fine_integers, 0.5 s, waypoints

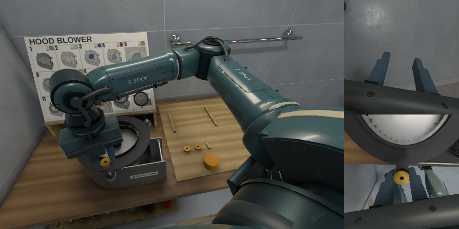R 379 -67 967, 0 1 -100, -24 -97 -1, 25. L -144 375 396, -42 -10 -90, -75 59 29, 41. Base. Head -40 40. Camera 95 -54 1314, 59 -49 -64, -64 -77 0
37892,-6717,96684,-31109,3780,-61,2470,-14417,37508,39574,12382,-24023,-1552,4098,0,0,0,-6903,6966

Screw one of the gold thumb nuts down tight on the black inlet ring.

37510,-6599,95994,-31116,3795,-59,1391,-14417,37523,39573,12383,-24024,-1556,4098,-17,8,-1,-6894,6965
